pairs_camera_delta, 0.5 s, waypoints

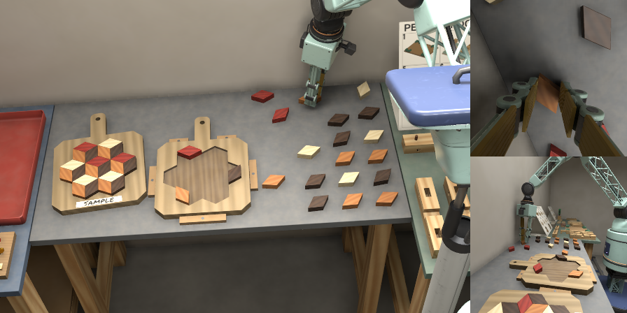R 226 -180 2048, -5 61 79, -40 71 -58, 33. Base. Camera 2285, -6 -65 -76

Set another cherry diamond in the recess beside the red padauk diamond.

position x=-33 y=-13 z=-45 rotation rx=+0.4 ry=+4.6 rz=+5.1 grip=-9 | base forward=+0 left=+0 turn_left=+0.0
